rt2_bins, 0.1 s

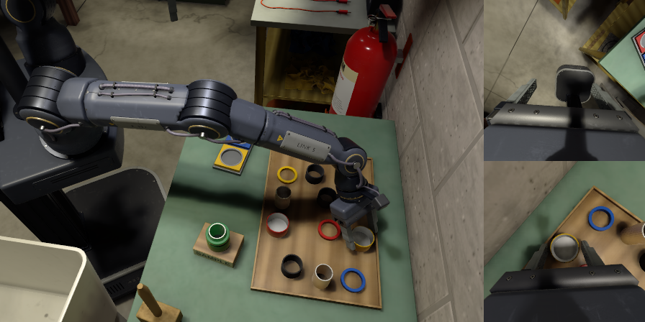R 594 -647 38, 9 -49 -87, -98 -17 0, 66. L 416 158 243, 0 0 -100, 0 -100 0, 110. Base. Camera 168 -881 870, 25 54 -80, 90 -43 -1

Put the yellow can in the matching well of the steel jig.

0 128 128 128 128 128 128 134 128 128 128 128 128 128 0 128 128 128
